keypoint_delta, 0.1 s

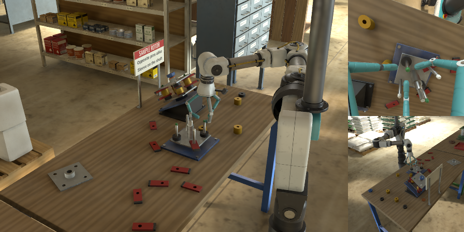R 128 886 1564, -4 100 -4, -74 -5 -68, 47, tips 0 -29 168, 26 15 168, -25 16 167. Base. Camera 988, -1 48 88, 100 1 0

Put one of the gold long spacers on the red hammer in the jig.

R500481533502500510505502495t500499500i500500500m500500500 B500500500
